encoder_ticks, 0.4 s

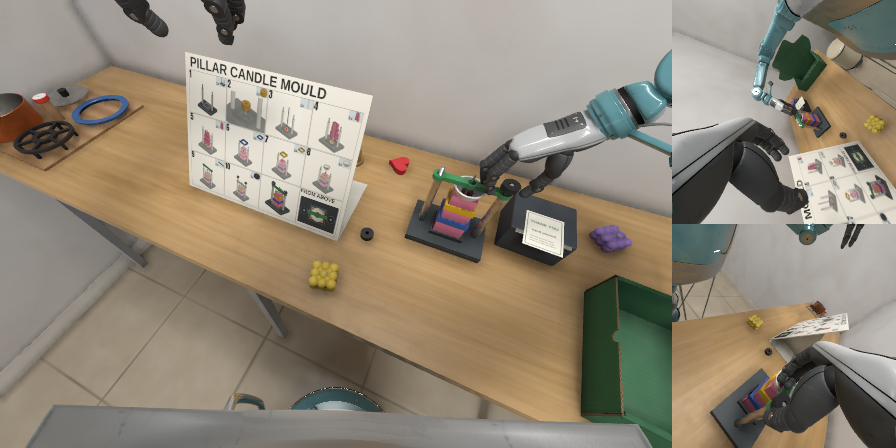R joints 95 67 -86 99 117 -67 -53, 469 -281 181, 1 0 -100, 20 98 0, 39, tips 14 18 125, 21 72 125, 4 72 125. L joints 97 43 -40 108 101 -92 -34, 451 152 419, 46 -3 -89, 7 100 0, 54, tips 15 -12 124, 21 -81 125, 4 -82 125. Torso joints 296. Base. Head 2 54. Camera 145 2 521, 58 2 -81, 3 -100 0
3126,2815,1070,3177,3385,1288,1449,39,14,18,125,21,72,125,4,72,125,3149,2535,1587,3279,3203,1003,1666,54,15,-12,124,21,-81,125,4,-82,125,296,0,0,2048,2066,2668

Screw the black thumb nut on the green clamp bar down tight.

3108,2770,1097,3059,3445,1149,1238,35,15,21,124,21,73,125,4,72,125,3149,2535,1587,3277,3202,1004,1664,54,15,-13,124,21,-80,125,4,-81,125,296,0,0,2048,2066,2668
